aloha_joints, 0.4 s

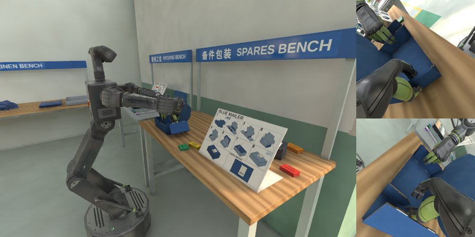R joints 81 44 -93 92 103 -52 -50, 502 -133 74, 14 -7 -99, 4 100 -6, 31, tips 15 24 124, 24 70 125, 6 70 126, -10 40 66, -22 39 60. L joints 82 36 -98 81 113 -56 -61, 500 115 46, 3 8 -100, 8 99 9, 11, tips 16 -37 123, 22 -63 123, 6 -62 122, -10 -44 56, -22 -42 51. Torso joints 453. Base. Camera -119 -1263 543, 47 83 -31, 86 -50 -3
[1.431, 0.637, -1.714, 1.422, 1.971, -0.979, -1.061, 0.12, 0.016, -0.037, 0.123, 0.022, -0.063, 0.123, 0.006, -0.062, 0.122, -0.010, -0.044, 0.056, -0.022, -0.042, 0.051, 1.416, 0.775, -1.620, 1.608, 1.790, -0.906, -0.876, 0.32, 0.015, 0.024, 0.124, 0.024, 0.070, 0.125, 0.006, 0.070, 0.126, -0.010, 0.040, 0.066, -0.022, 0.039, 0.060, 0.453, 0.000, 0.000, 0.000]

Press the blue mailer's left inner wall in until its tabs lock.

[1.414, 0.634, -1.714, 1.408, 1.980, -0.974, -1.071, 0.01, 0.018, -0.064, 0.110, 0.022, -0.057, 0.121, 0.005, -0.058, 0.120, -0.010, -0.043, 0.056, -0.022, -0.042, 0.051, 1.412, 0.779, -1.617, 1.604, 1.795, -0.910, -0.886, 0.33, 0.015, 0.024, 0.124, 0.024, 0.070, 0.125, 0.006, 0.070, 0.126, -0.010, 0.040, 0.066, -0.021, 0.039, 0.060, 0.453, 0.000, 0.000, 0.000]
